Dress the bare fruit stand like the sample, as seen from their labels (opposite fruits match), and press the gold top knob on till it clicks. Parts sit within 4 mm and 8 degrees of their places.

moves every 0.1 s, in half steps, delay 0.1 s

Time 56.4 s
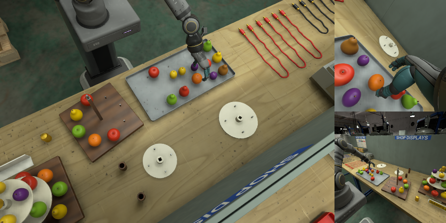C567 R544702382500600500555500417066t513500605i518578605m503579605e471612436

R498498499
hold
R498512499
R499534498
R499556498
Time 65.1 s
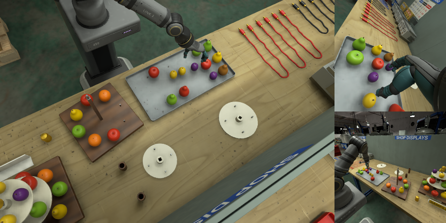C567 R540697398499600500600501492064t513501605i518578606m503577605e446611402

R633496568499482498500
R614510559501484498500
R589522546501486498500
R553522525
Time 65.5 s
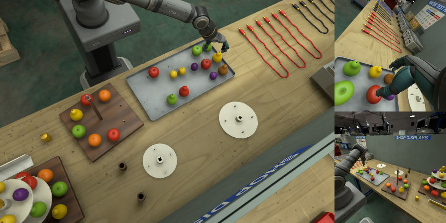C567 R563696410499600500600501502064t513501605i517578606m503577605e463623404

R524512511
R506504500
hold
hold
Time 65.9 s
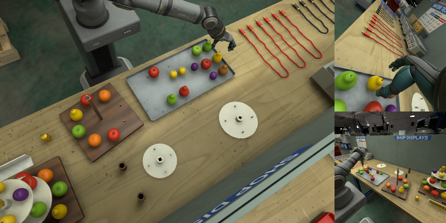C567 R570699414500600500600500506064t513501605i517578606m503577605e469629406

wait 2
R496498499
hold
R495498496
R497498497
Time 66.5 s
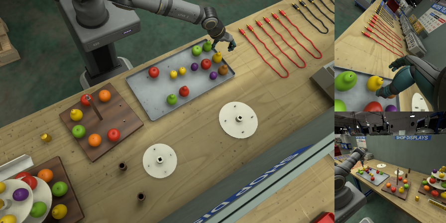C567 R570699414500600500600500506064t513501605i517578606m503577605e469629406

hold
hold
R498526499
R498556499
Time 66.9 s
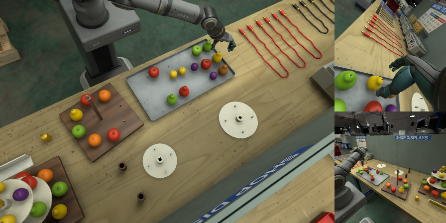C567 R570699413500600500600500506064t513501605i517578606m503577605e469629406

R498572499
R498568499
R498550499
R498534499
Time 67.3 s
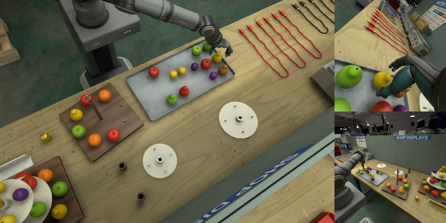C567 R570711413500600500600500506064t513501605i517578606m503577605e471634406

R498518499
hold
hold
hold
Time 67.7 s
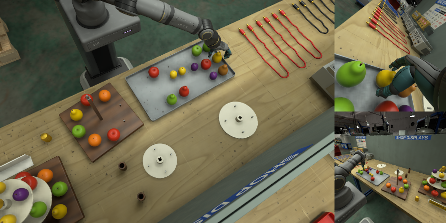C567 R570714414500600500600500506064t513501605i517578606m503577605e472636407

R498500499t500503500i500499500m500497500
Rt500508500i500494500m500492500
R498502499t500512500i500490500m500488500
Rt500512500i500490500m500488500
Rt500511500i500490500m500488500
R499492498t500510500i500489500m500488500
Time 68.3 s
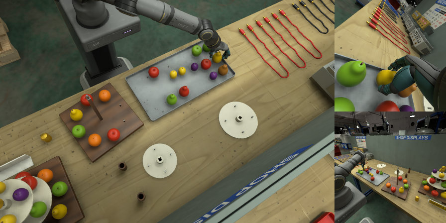C567 R570714414500600500600500506044t513511605i517569606m503566605e472636407

R497462497t499497500i500487500m501500500
R493430494500504500500t499501499i500498499m501498498
R471410477500524500500t500508499i500498499m501497498
R442414455500548500500t501516498i500498499m500495499
